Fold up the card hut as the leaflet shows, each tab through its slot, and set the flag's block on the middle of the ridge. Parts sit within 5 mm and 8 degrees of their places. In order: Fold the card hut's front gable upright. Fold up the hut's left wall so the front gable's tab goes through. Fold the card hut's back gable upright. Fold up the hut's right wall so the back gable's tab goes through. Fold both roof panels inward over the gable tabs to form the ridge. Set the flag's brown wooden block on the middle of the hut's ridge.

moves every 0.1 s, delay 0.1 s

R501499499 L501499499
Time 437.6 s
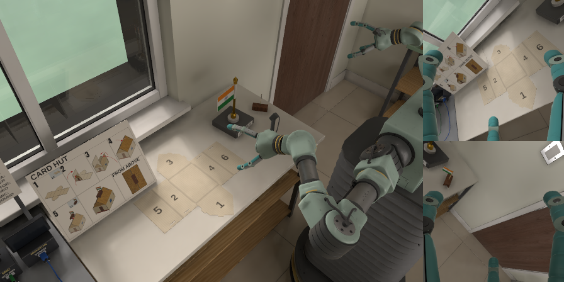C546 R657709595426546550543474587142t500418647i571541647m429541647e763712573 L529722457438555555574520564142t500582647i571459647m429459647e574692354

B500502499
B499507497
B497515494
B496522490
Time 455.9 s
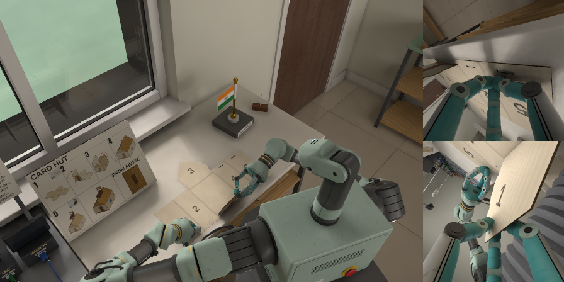C546 R525782449435535432574509434000t500493646i506504646m495505646e626771458 L484807425539574555457567440000t500506645i505498646m495498646e431733337

R491495510490500491500 L509485479505500496500t500499499i495502497m505504497e502488479
R498495503496500498500 L510490477509501494500t500500499i498501498m502502498e503488478
R502495500500500502500 L510493476510501493500e503488478
R502495500 L510494476511501492500e503488480
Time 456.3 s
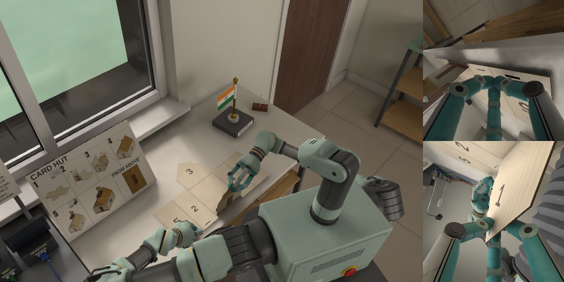C546 R521780453440532427574487434000t500493646i506504646m496505646e617766462 L486802419542570558460572443000t500509645i506497646m493498646e431728330

R503495501500500503500 L510495475511501492500t500501501i501499501m499500501e503489483
R503492502497500504500 L511495474512501491500
R504490503495500505500 L512494472512502491500
R505488503494500506500 L512493470512501491500t500499500i499500500m501500500
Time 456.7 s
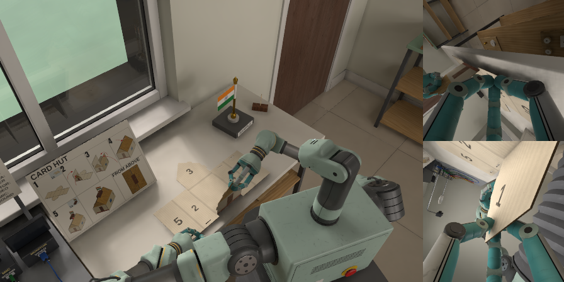C546 R521778454439530426575490434000t500493646i506504646m495505646e618766462 L489800411549557566466582454002t500510646i507496647m492497647e433724324

R506487503494500507500 L512493472512501491500t500498500m502501500
R508484506490500511500 L509494480t500499500i500500499
R511480508485500516500 L505496489505501497500t500493495i488506492m512506491
R513483510481500519500 L502497496t500483489i477513482m523513481
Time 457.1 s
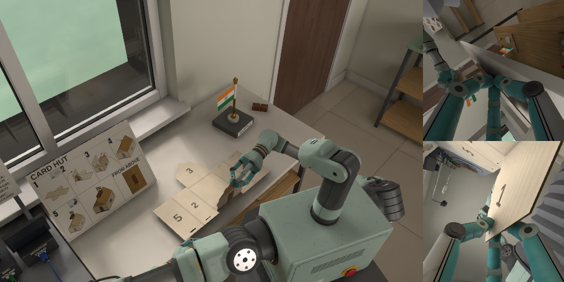C546 R522775455438521425575490435000t500493646i506504646m495505646e619767461 L493798403555543572474590466001t500509646i507496647m492497648e432721323

R513489511481500520500 Lt500481487i474515479m525514478
R509495507486500514500 Lt500488493i483510488m517510487
Lt500495497i492505495m509505494
R502498500 Lt500501500i499501499m502501499
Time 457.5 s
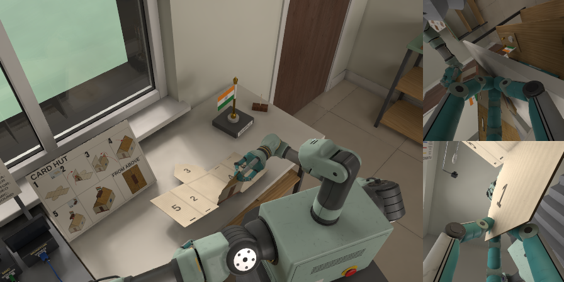C546 R527769459436489424577494437000t500493646i505504646m495505646e617771458 L493798402556540573475592468000t500508645i505498645m494499645e432721323

Lt500501500i499501499m502501499
hold
L500499502500499500500
L493501515500495500500e501509501
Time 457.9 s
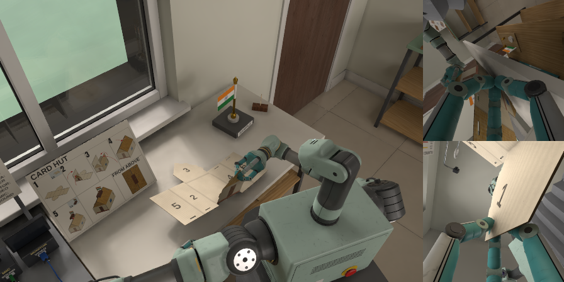C546 R527768460437486424577494437000t500493646i505504646m495505646e617771457 L493798402556540573475592468000t500510645i506497646m493498646e432721323

L484504530500491500500e504520497
L480504543500488500500e505528499
L480502547500487500500t500498499m503501498e508534499
L483500549500488500500e512542496
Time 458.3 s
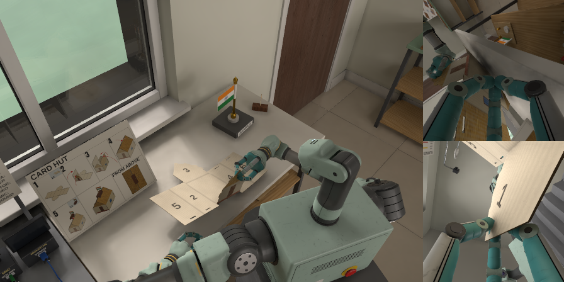C546 R527768460437486424577494437000t500493646i505504646m495505646e617772457 L487799413548540578479592466000t500510645i506497645m493498646e433726322

R501499498500500500500 L486499548500489500500i497501499e524557488
R497500495505500494500 L494497538500492500500e531563484
R493501491512500487500 L502496526t500498500e533559485
R490507488518500482500 L509495517e529547492
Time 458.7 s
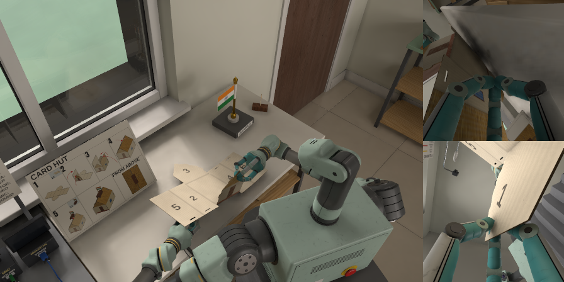C546 R526769459436492424577493436000t500493646i505504646m495505646e617771458 L483799429538540583484592464000t500510645i506497646m493498646e440744319

R489515487519500480500e501488510 L511495515e524539500
R490520489517500482500 L512493515t500498499e521535505
R492522491515500485500 L513493515m504502498e521534507
R495519493511500490500 L513493514t500498499
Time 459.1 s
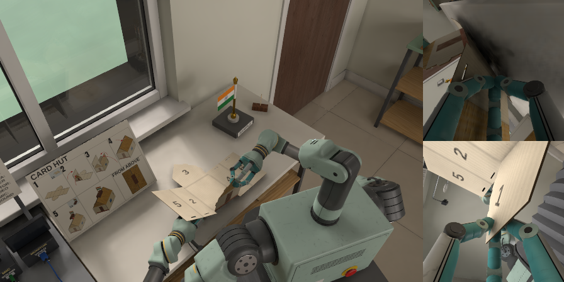C546 R522775455438523425575490435000t500493646i506504646m496505646e618768461 L487798434538540584484592464000t500509646i506497646m493498646e449759318

R498516495507500494500 L512493513i496501498
R500510497503500497500 L511493512
R500506498 L510494511
R500502499 L508496507e510514508
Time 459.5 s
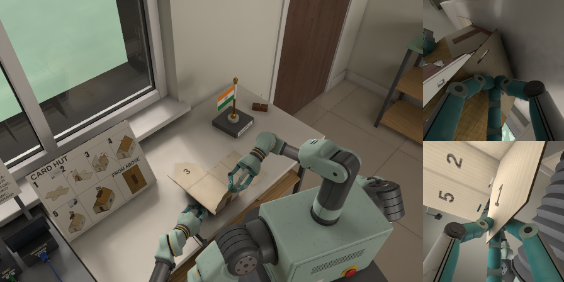C546 R521781453440533427574490434000t500493646i506504646m496505646e618767462 L491796439538540584484592464000t500509646i506497646m493498646e455768320

Ri471483474 Lt500497499
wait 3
Lm505502498
R500500500499500499500 L500499501
R498499502497500497500 L499499503
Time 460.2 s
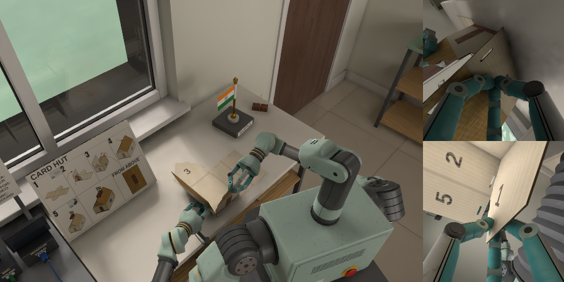C546 R521782453440533427574490434000t500493645i506504646m496505646e617766462 L492796441538540584484592464000t500509646i506497646m493498646e457771322

R496499503496500495500 L498499505e503506506
R495499504495500494500 Le507509505
R496500504495500495500 L501499503
L504498502
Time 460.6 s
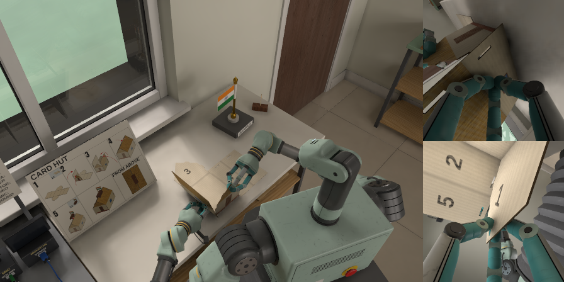C546 R519781455441533426574484434000t500493645i506504646m496505646e615765463 L491796442538540584484592464000t500509646i506497646m493498646e458772323

R500500500 L506498504
L507498505
L507499505
L506499505
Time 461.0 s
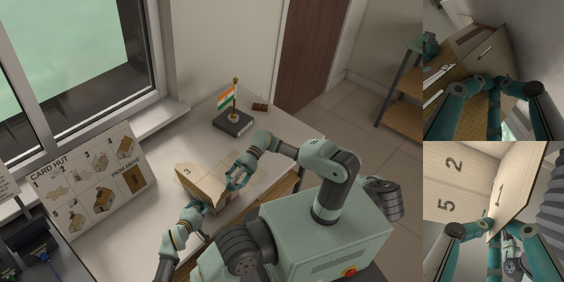C546 R519781455442533425573480435000t500493645i506504646m496505646e613764463 L492796443538540584484592464000t500509646i506497646m493498646e460775324

L506499505
L506499505
L506499504
hold
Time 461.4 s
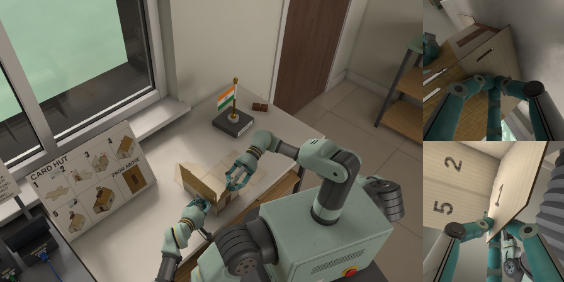C546 R519781455442533425573480435000t500493645i506504646m496505646e613764463 L494796445538540584484592463000t500509646i506497646m493498646e461777327

hold
hold
L482497494499500501500i497502499m504502498
L464496491t500501500i501500500m500499499
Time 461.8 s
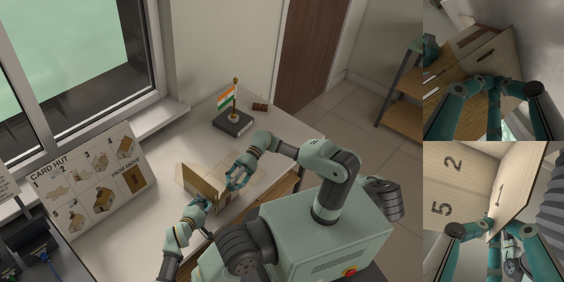C546 R519781455442533425573480435000t500493645i506504646m496505646e613764463 L495796446538540584484592463000t500509646i506497646m493498646e462778327

R503500497502500502500 L450496499499500504500t500508501i508495501m492495500e465466500
R505499494505500505500 L450497514498501506500t500513501i514492501m487492501e467472517
R508499493507500507500 L452498529498501508500t500512501i513492501m487492501e472482533
R508499493508500508500 L454499538497501509500e479489541
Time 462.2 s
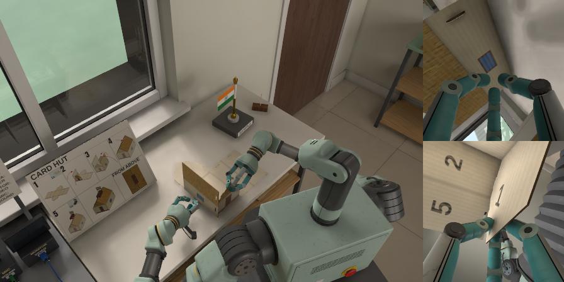C546 R519781454441533426574485434000t500493645i506504646m496505646e615765463 L478795447536543582479590462019t500519647i515492647m485492647e452768327

R509500493508500508500 L455500541497500510500t500503500m497497500e483493545
R508499493508500508500 L457500541497501510500
L464502540497500508500
R504499497 L472504540498500506500
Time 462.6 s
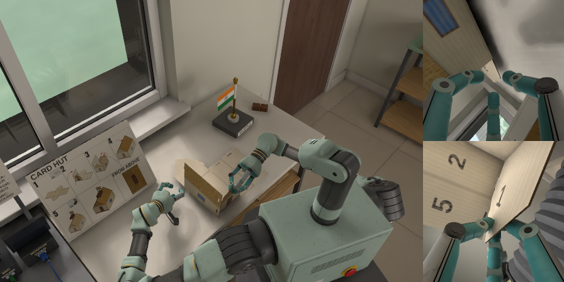C546 R522781452438535430574499433000t500493646i505504646m496505646e620768461 L462796462532550580469586459031t500523647i520488647m479488647e445765342

L481507540
R502499499500500501500 L487508538
L494505526
L498501512
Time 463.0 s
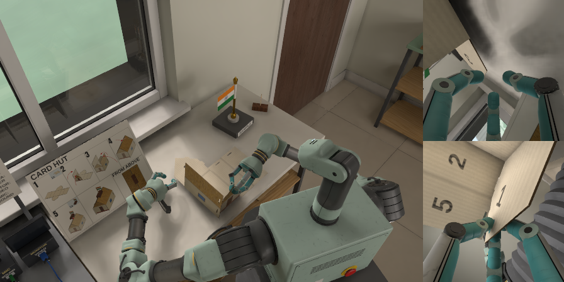C546 R522782452437534430574500433000t500493646i505504646m496505646e621768460 L454799476530552580466584458031t500523647i521488647m480488647e446766357

hold
hold
L508503507500500499500
L515507516500499498500
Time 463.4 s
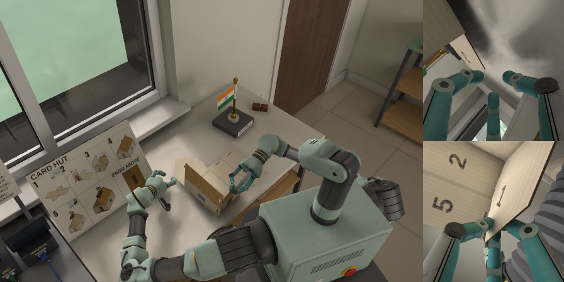C546 R522781452437534430574500433000t500493646i505504646m496505646e621769460 L454799477530552580466584458031t500523647i521488647m480488647e446767360

L521507524500500497500
L521503527501500498500
L521499528502500499500
R501499500500500499500 L520498527502501500500
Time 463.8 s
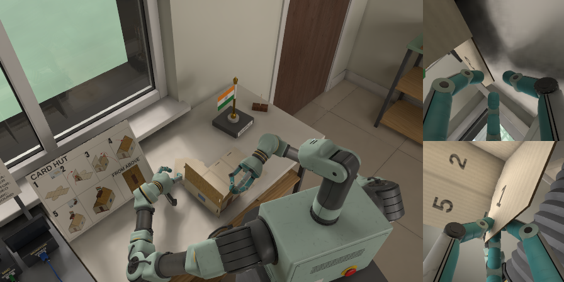C546 R522781452437534430574500433000t500493646i505504646m496505646e621768460 L460802486532551580468585458031t500523647i521488647m480488647e450770367

R499499501498500497500 L514497521503508504500
R497499503495500495500 L507497513504517509500
R495499505493500493500 L502497508505523513500
R495499505492500492500 L501496506506525514500
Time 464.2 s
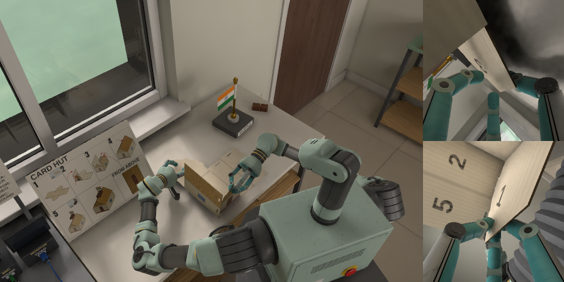C546 R521781453439534429574495433000t500493646i505504646m496505646e620768461 L465802493538550578458584466031t500524647i521488647m480488647e453770376

R495500505492500492500 L502494505505525515500
R496500504492500492500 L504491504505525516500t500499500
R497500503 L506487503503525517500
L507484503503524518500
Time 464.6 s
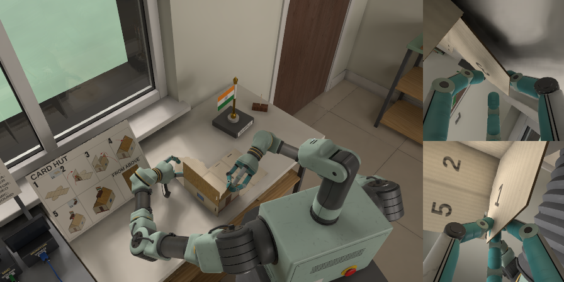C546 R519781455442533425573481435000t500493645i506504646m496505646e615765463 L466800495551554567436576488032t500524647i521488647m480488647e451764385

L507483502502523518500
L507483502502523518500
L507483501501523518500t500499499
L508483501500523519500
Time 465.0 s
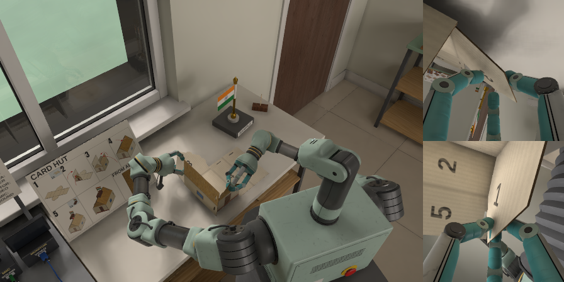C546 R519781455442532425573480435000t500493645i506504646m496506646e614764463 L468795495556564553421560511032t500524647i521488647m480488647e449755394

L509485501498522520500t500498499
L510485500496522520500
L512486500494521520500
L512486499494521520500
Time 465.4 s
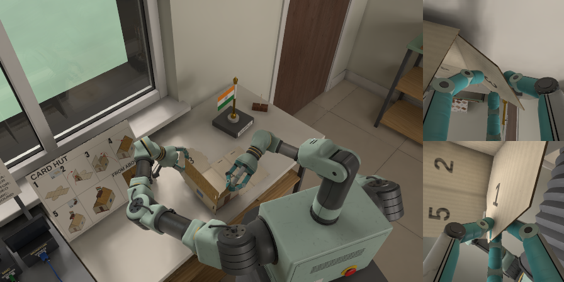C546 R519781455442533425573480435000t500493645i506504646m496506646e614764463 L471791495551578536415541532031t500523646i521488647m480488647e449744402

L513487499494520521500
L513487498494520522500
L515487496493518523500
L516487495493516524500
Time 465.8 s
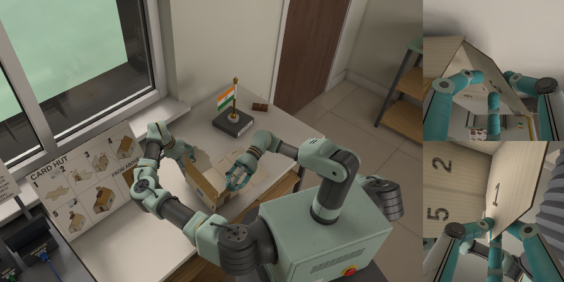C546 R519781455442533425573480435000t500493645i506504646m496506646e614765463 L474787495536591519417522551031t500523646i521488647m480488647e452734412

L516487494493515524500
L515488494493514523500
Rt500523485 L511491495495510516500i499500500
hold
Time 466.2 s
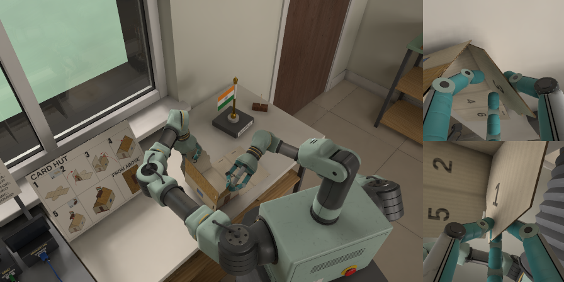C546 R519781455442533425573480435000t500493645i506504646m496506646e614765463 L479784493511599506424504565031t500523646i521488647m480488647e456724419

R501500499
hold
hold
R499500501 L504497500499502501500t500500501i495503500m505503500
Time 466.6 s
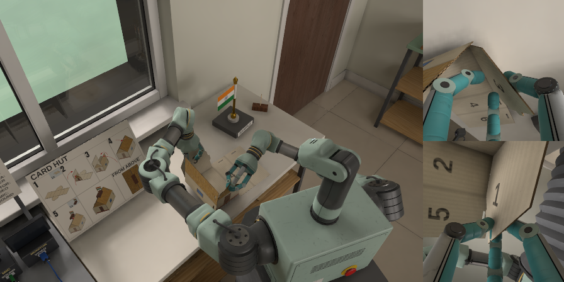C546 R519781455442533425573480435000t500493645i506504646m496506646e614765463 L479783492507600505425502567030t500523646i520488647m480488647e458722421

R497500504 L507496501498504502500
R495500506 L510495502498505502500t500501500i495503500m505503500
R495500506 L510495502498506502500i495503499m505503499
R496500504 L509494501498506502500i495503499m505503499
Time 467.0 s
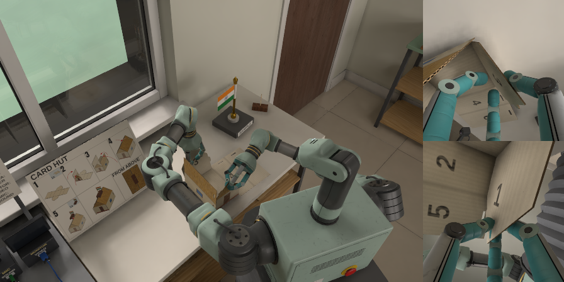C546 R518781457442532425573480435000t500493645i506504646m496506646e612764464 L481783493505600502428502570024t500524647i515491647m484491647e460720423

R498500502 L509494500498505502500i495503500m505503500
L510495498498505502500i496502500m504502500
L510495496498504502500i496502500m504502500
L510496492499503502500i495503500m504502500
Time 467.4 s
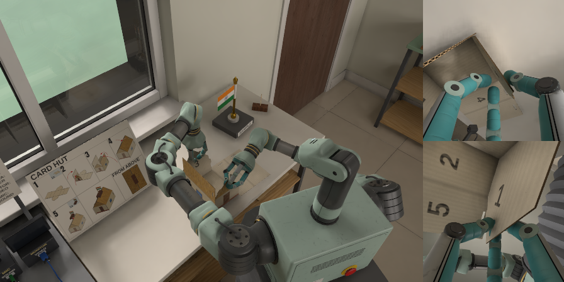C546 R517781458442532425573480435000t500493645i506504646m496506646e611763464 L484781493504600500433503574017t500525647i510494647m489494647e462718425

L510496489500502502500m504502500
L510496487501501502500i495503500m504502500
L510496486501501501500t500498499i498501499m501501499
L508497489501501501500t500492497i490505493m509505494
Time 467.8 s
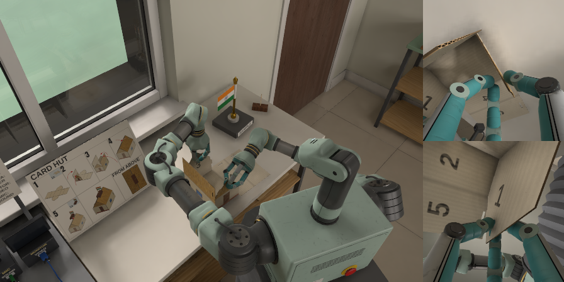C546 R517781458442532425573480435000t500493645i506504646m496506646e611763464 L487780490501600500435501576011t500524647i506497648m493496647e461717425

Lt500483492i480511484m520511485
Lt500476487i472515474m529515475
L500499499t500481489i471513474m529513475
Lt500483491m529512476
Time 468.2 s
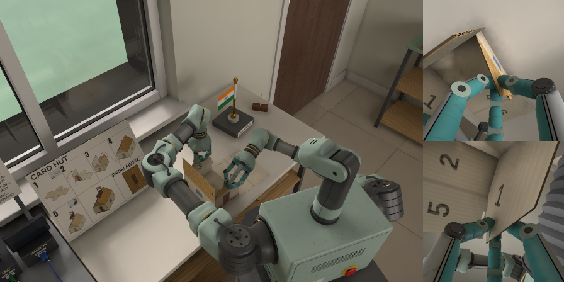C546 R517781458442532425573480435000t500493645i506504646m496506646e611763464 L489780488500600500436500577000t500514643i504502644m494501644e460717423

hold
hold
Li471513475
L500498499
hold
Lt500483490
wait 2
R501498499t500512493i484490489m516489489
R501497499t500499500i499500500m501500500
Rt500499500i501501500m499501500
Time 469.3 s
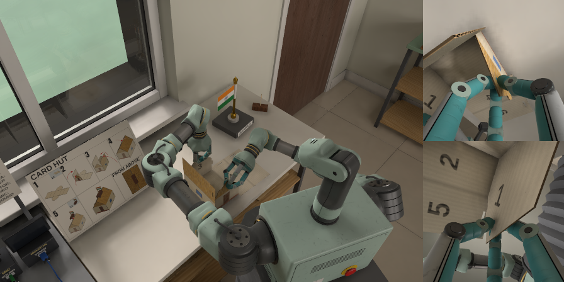C546 R517781458442533425573480435000t500492645i506504646m495506646e611763464 L489780488500600500436500576000t500514643i504501644m495501644e460717423

R504495502t500498499i502501499m498501499
R516487511t500497499i502501499m497501499
R529479519502500502500t500492500i506503500m493503500
R538480518508501508500t500492501i506503500m492502500
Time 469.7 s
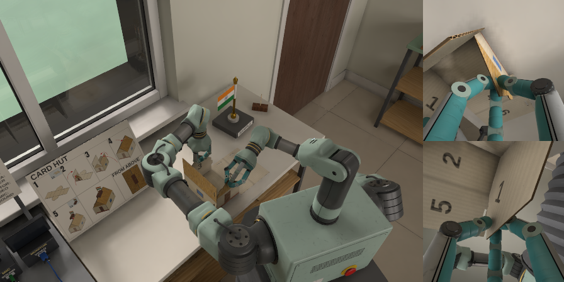C546 R519779460442533425573480435006t500489645i509506646m493508646e612762465 L488780488500600500436500576000t500514643i504501644m494502644e460717423

R539487511515502515500t500495501i506503500 L501499499
R538495503520502519500
R536498498524503521500i502501501m498500501
R535500496526503522500e549516479
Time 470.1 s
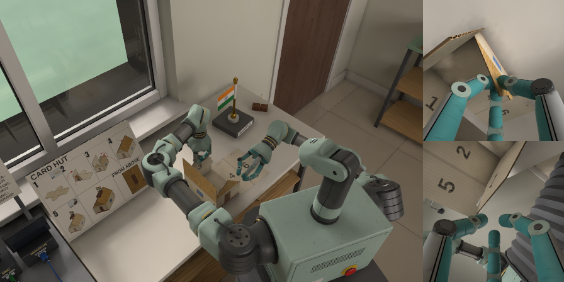C546 R533775465435535433573505432019t500482646i515509646m486510646e627761465 L489780488500600500436500576000t500514643i504501644m494501644e460717423

R535501496527503521500e548515476
R535502497528502520500e545512475
R534503498529502519500
R531507502530502518500
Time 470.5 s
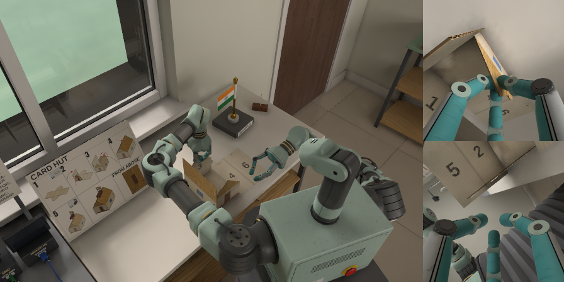C546 R545776465423537448564546438020t500482646i515510647m485510647e646766457 L489780488500600500436500576000t500514643i504501644m494501644e460717423

R528511506530502516500
R526515510531502515500 L498496497502500498500
R525517512531502513500 L495493495504500495500
R524518513532502512500 L489490490508500491500
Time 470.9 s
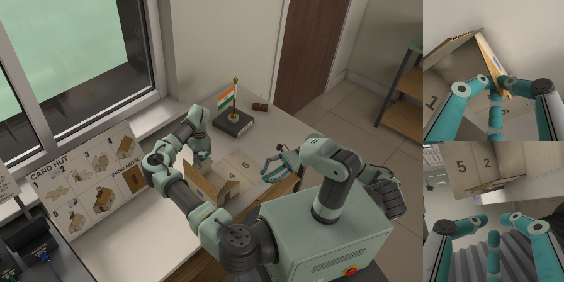C546 R554780467415537462552574457020t500482646i515510647m485510647e660769448 L489780488501600500436500577000t500514643i504501644m494501644e459717423

R523518512533502511500 L485489486511500486500
R523519512531502509500 L480488482514500483500
R521523514528502507500 L479489481516500481500e464527450
R517533517519502504500 L480492482515500483500
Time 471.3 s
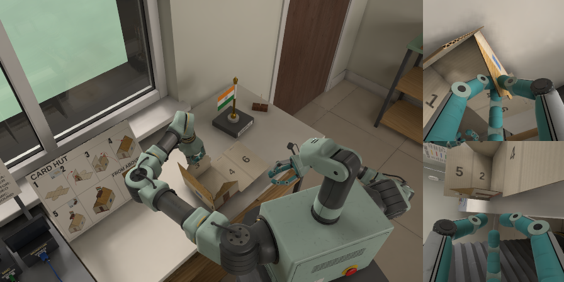C546 R563787473409536481538592493020t500482646i515510647m485510647e669770439 L484776484518597514436500576000t500514643i504501644m494501644e449721412

R512540518511501502500 L483496485513500485500
R506531513 L489498491508500490500
R503516506
L500499499
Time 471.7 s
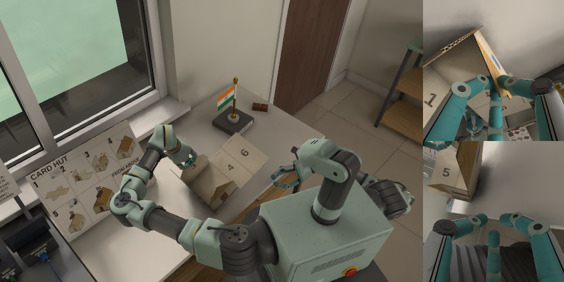C546 R567799479408536487536593505020t500482646i515509647m485510647e669773434 L478774480533590528436500576000t500514643i504501644m494501644e440729396

L501499499501500500500
hold
R500499499
R497499501t500503501i496497500m504497500
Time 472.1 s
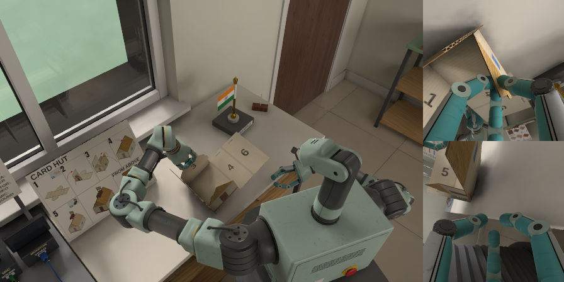C546 R567800479408536487536593505020t500482646i515509647m485510647e669774434 L479774480534590528436500577000t500514643i504501644m494501644e439730395

R485502510500499500500t500504501i495497500m505497500
R472505519500498500500t500505500m505497499
R460505524t500506500i495497500m505497500
R455504524501498500500t500506500i495497500m505497500
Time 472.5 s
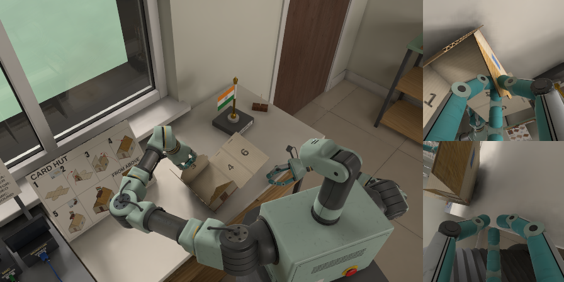C546 R561801483408536485535593505010t500487647i511507647m489507647e664775438 L479774480534590528436500577000t500514643i504501644m494501644e439730395

R452501522t500505500i495497500m504497500
R452498519t500506499i495497499m505497499 L502498499499500501500
R458493513t500504498i495497497m505497497 L509499505495500507500
R464489508t500512494i484491490m516491490 L517500511489500514500
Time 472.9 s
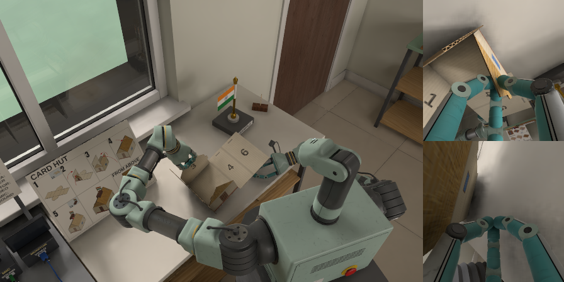C546 R544802491408536484535593506000t500492647i507504648m493504647e647776447 L479775480533590527436500577000t500514643i504501644m494501644e439730396

R469487506t500507497i491494495m509494495e470499511 L523503517485500519500
R470488506t500504498i495497497m505497497 L524506518484499520500
R469489506 L521508516485499518500
R468491506t500504498m505497497 L516509512488500515500
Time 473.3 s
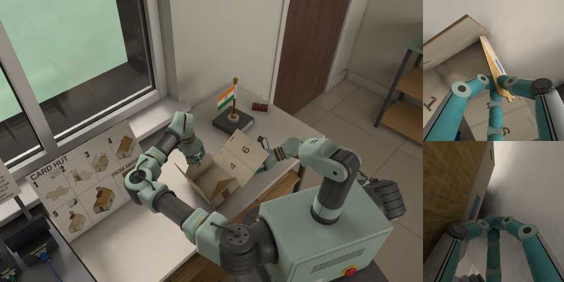C546 R532799494408536484535593506000t500493647i506504647m494504647e636776451 L485777485513599511435500576000t500514643i504502644m495501644e448722411

R469492505 L510510507491500511500
R471493504 L505511503495500507500
R473494503t500504498i495497497 L501511500
R475495502 L500509499499500501500
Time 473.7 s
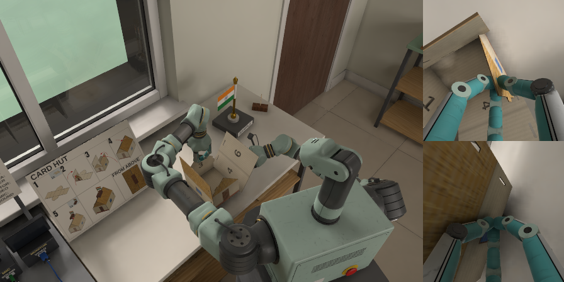C546 R523797496408536484535593506000t500493647i506504647m494504647e627774455 L489779488501600501435500576000t500514643i504502644m495501644e459718423

R483496501t500503498
hold
hold
R500499499
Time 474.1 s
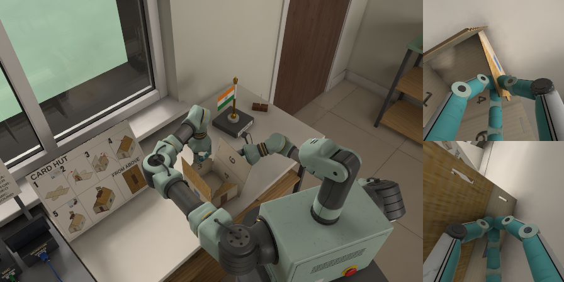C546 R516795497408536484535593507000t500493646i506504647m494504647e621773456 L489780488500600500435500576000t500514643i504502644m495501644e460718423

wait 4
R499499498
hold
hold
hold
R497499496500505500500 L500503499499500499500
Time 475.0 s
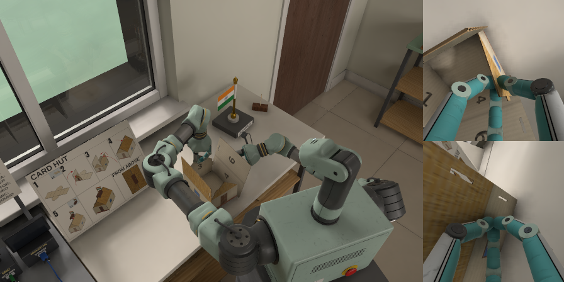C546 R516796497408536485535593507000t500493646i506504647m494504647e621773456 L489780488500600500435500576000t500514643i504502644m495501644e460718424

R494499494500509500500 L499503499
R493499493500508500500m505497497
R494498494 L500503499
R494498494
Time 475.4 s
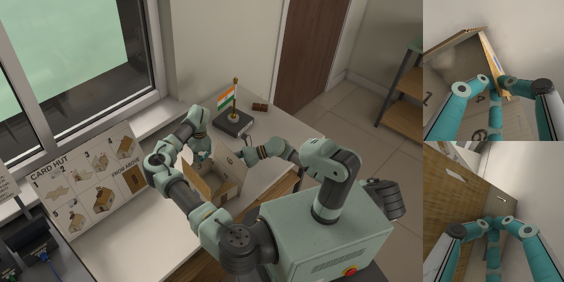C546 R514796495407536491536593504000t500493646i506504647m494504647e622776454 L488780488500600499435501576000t500514643i504502644m495501644e460718424

R493499494
R493499494
R494499495
R495499495
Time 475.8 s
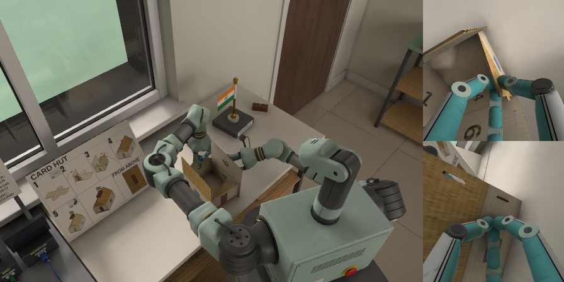C546 R512796494407536492536593503000t500493646i506504647m494504647e621776453 L488780489500600499435501576000t500514643i504502644m495501644e461718424

R494499495t500505497i493495495m507496495
Rt500513493i482489488m517490488
Rt500521486i472483477m528484477
Rt500524484i469482472m531482473
